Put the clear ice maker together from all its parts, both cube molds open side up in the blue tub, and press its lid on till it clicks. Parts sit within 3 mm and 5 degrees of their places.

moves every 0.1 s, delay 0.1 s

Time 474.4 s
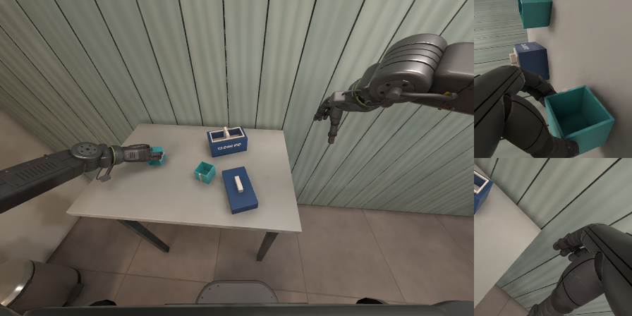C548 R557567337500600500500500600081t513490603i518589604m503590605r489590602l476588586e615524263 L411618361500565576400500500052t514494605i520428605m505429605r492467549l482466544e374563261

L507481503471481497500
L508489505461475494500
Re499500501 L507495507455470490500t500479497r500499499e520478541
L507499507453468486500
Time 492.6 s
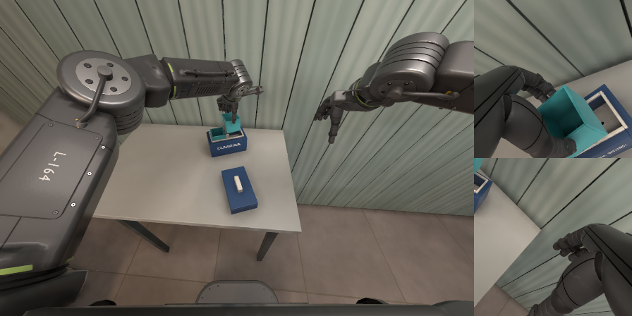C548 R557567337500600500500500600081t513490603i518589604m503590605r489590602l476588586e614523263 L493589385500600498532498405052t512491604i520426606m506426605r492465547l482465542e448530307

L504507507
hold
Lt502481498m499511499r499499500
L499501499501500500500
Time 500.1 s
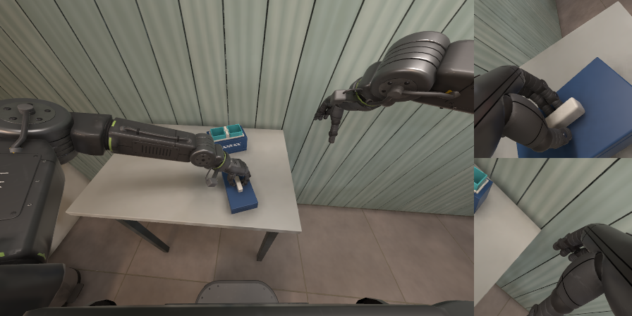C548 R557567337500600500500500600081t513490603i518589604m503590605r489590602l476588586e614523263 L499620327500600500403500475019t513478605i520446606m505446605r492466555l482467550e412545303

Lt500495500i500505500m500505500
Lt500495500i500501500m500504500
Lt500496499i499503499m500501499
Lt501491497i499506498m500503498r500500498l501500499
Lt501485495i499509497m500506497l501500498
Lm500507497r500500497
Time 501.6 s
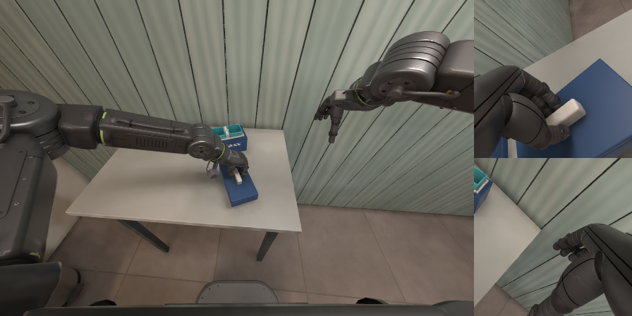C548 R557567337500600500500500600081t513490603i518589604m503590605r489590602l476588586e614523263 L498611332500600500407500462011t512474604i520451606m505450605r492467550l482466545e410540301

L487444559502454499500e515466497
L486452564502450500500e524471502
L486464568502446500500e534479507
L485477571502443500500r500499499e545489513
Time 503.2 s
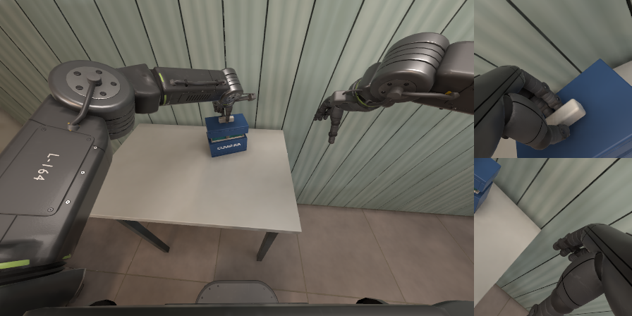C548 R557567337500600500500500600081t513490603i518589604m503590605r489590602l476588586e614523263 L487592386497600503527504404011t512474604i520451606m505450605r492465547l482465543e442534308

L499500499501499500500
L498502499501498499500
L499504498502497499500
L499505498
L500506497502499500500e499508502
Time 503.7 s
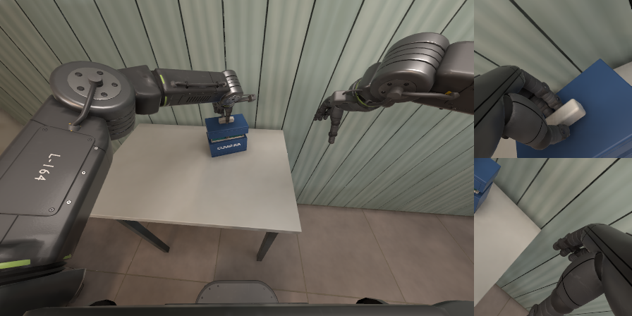C548 R557567337500600500500500600081t513490603i518589604m503590605r489590602l476588586e614523263 L487593386498600504530505405011t512474604i520451606m505450605r492465547l482465543e442534308

L500506497e499510503
L500506497502500501500e499509502
L500507497e502508503
L501506497501500502500
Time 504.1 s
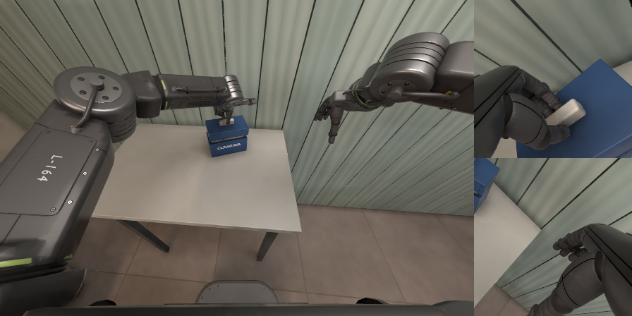C548 R557567337500600500500500600081t513490603i518589604m503590605r489590602l476588586e614523263 L487596386497600506530507405011t512474604i520451606m505450605r492465547l482465543e442536309

L501506497
L500506498501500501500
L499505499
L497504500t503484495r499499500
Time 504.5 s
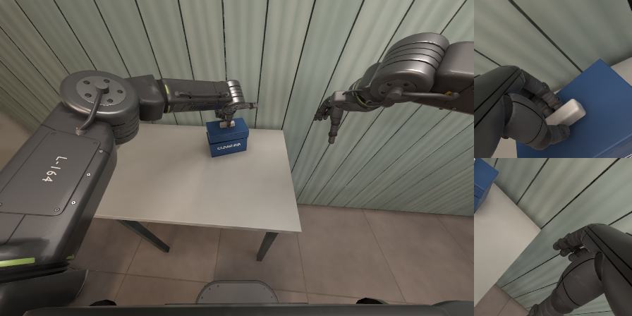C548 R557567337500600500500500600081t513490603i518589604m503590605r489590602l476588586e614523263 L488598386496600507530508405011t512474604i520451606m505450605r492465547l482465543e442537309

L495502501
L494501501
L494500501499500499500
L495501501498500497500
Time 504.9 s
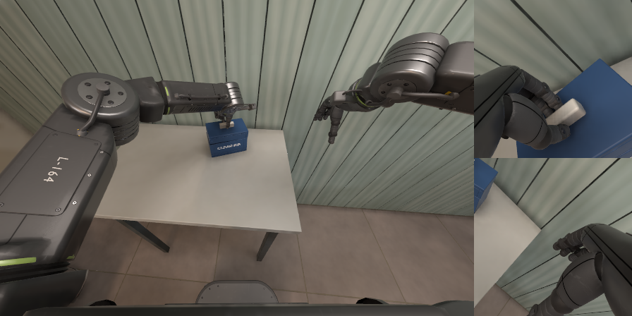C548 R557567337500600500500500600081t513490603i518589604m503590605r489590602l476588586e614523263 L487599386496600507530508405011t513474604i520451606m505450605r491464547l482465543e442538309

L496502501496500496500
L498502501496500496500
L499502500
hold
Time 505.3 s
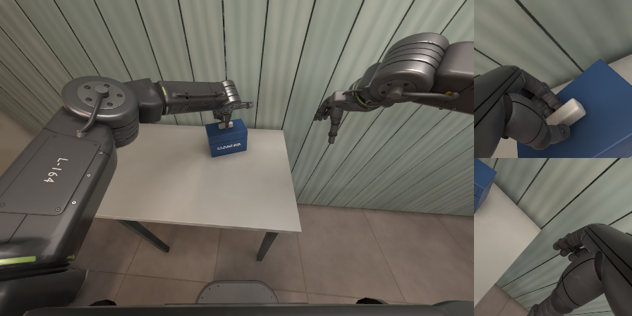C548 R557567337500600500500500600081t513490603i518589604m503590605r489590602l476588586e614523263 L486600387499600503530503405011t513474604i520451606m505450605r491464547l482465543e441539309

hold
L499500499500500499500
hold
hold
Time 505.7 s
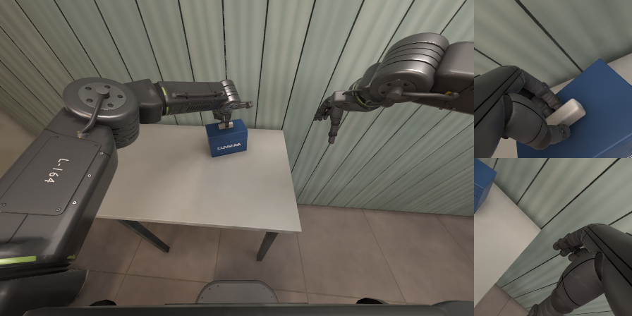C548 R557567337500600500500500600081t513490603i518589604m503590605r489590602l476588586e614523263 L486600387500600503530502405011t513475604i520451606m505450605r491464547l482465543e441540310

hold
L499502499
L499505499
L499507499i498509496m500506498
L499509499
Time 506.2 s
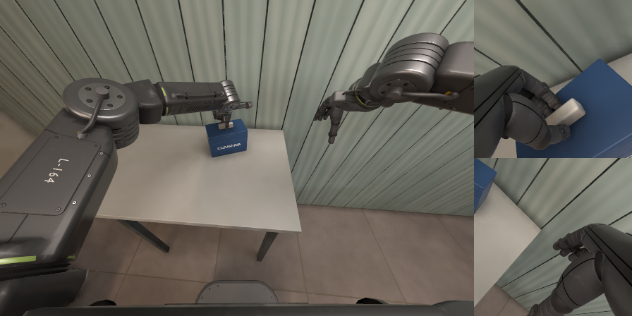C548 R557567337500600500500500600081t513490603i518589604m503590605r489590602l476588586e614523263 L486601387501600503530502405011t513474604i520451606m505451605r491464547l482465543e441540310

L499511499
L499513499
Lt501485495i498509497m500507497
hold
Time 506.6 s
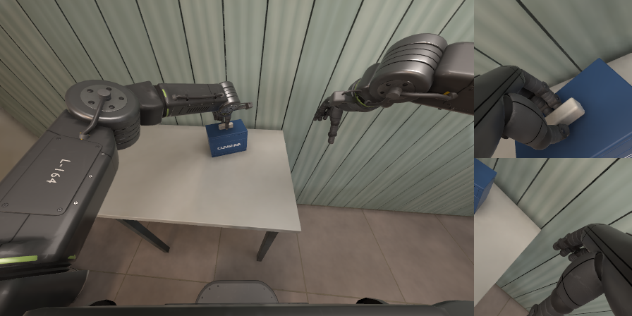C547 R557567337500600500500500600081t513490603i518589604m503590605r489590602l476588586e614524264 L486601388501600503530503405011t513474604i520451605m505450605r491464547l482465543e441541311

L499500501
hold
hold
L499501499
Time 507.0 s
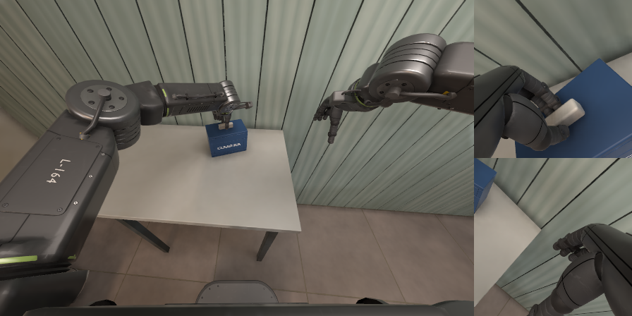C547 R557567337500600500500500600081t513490603i518589604m503590605r489590602l476588586e614523264 L486601388501600502530502405011t512475604i519452605m506451605r491464547l482465543e441541310

Li499507498m499505498
L499501499
Lt501491498i500504499m500503499
L499501499t500499500i500501500m501501500
L499500499t500501500i500499500m501499500
Lt500502500i499498500m500499500
L499498499t500502500m500498500
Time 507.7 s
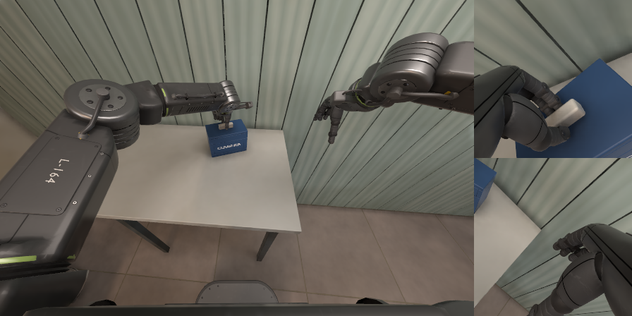C548 R557567337500600500500500600081t513490603i518589604m503590605r489590602l476588586e614523263 L486601387501600502530502405014t512476604i520450606m506450605r491464547l482465543e441541310

L499494498t500503500i500497500m500497500
L498486497t500508500i500490500m500490500r500501502l500501502
L497475496t501512500i500485500m500485500r500502505l500501504
L491466488499500500500t501514500i500483500m499484500r500500504l500501503
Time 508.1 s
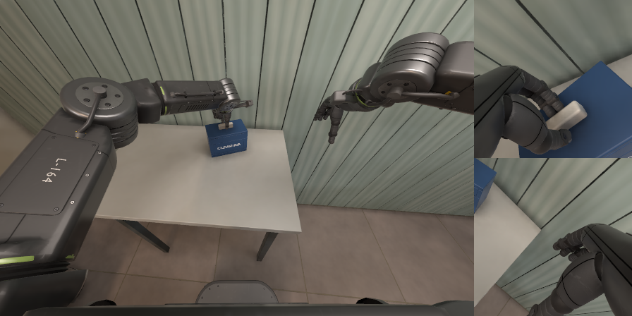C548 R557567337500600500500500600081t513490603i518589604m503590605r489590602l476588586e614523263 L486598387501600503530502405025t512482604i519444606m506444605r491465548l482466544e440540309

L481462476t501509500m499489500r500500502l501502503
L471463462t500504500r500500502l501501504e458466484
L462466451498500501500r500500503e448464477
L460471448e451463473
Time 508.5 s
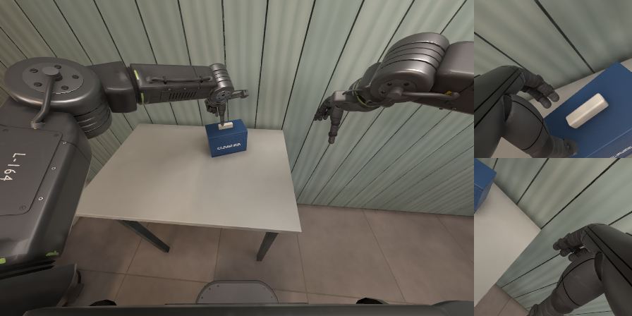C548 R557567337500600500500500600081t513490603i518589604m503590605r489590602l476588586e614523263 L482588381501600502530502405049t513492604i519430606m505430605r491465552l482468547e432532306

L466478455r500500502e462469475
L476486468
L487493482
L494497492r500501501
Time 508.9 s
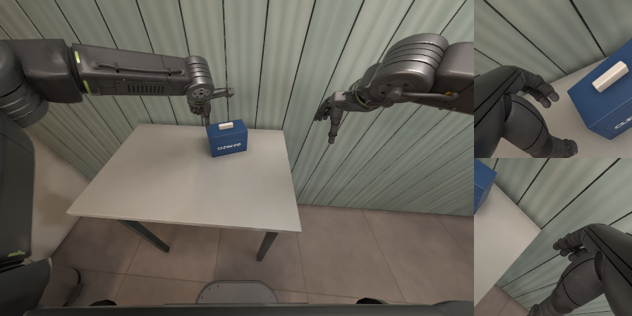C547 R557567337500600500500500600081t513490603i518589604m503590605r489590602l476588586e615524263 L470580367500600502530501405050t512492604i519430606m505430605r491465555l482467550e418522299

hold
hold
L499499498
hold
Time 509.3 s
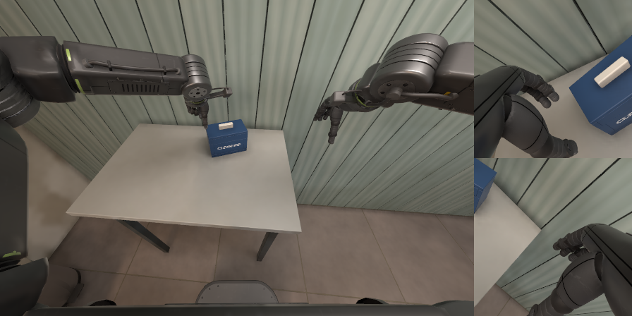C548 R557567337500600500500500600081t513490603i518589604m503590605r489590602l476588586e614523263 L470580365500600500530501405050t512492604i519430606m505430605r491466555l482467550e417521297

hold
hold
hold
hold
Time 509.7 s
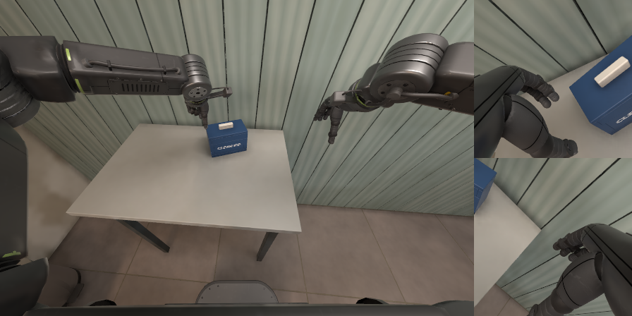C548 R557567337500600500500500600081t513490603i518589604m503590605r489590602l476588586e615523263 L470580365500600500530500405050t512492604i519430606m505430605r491466555l482467550e417520297

hold
hold
hold
hold
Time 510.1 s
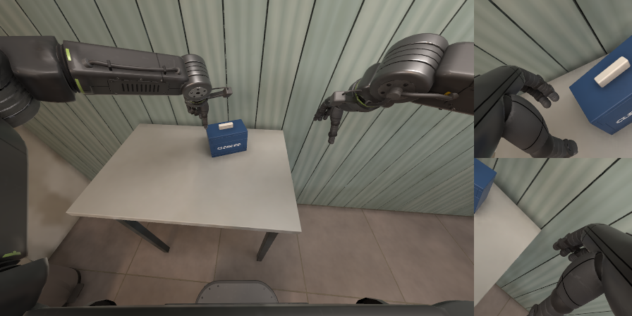C548 R557567337500600500500500600081t513490603i518589604m503590605r489590602l476588586e615523263 L470580365500600500530500405050t512492604i519430606m505430605r491466555l482467550e417520297

done
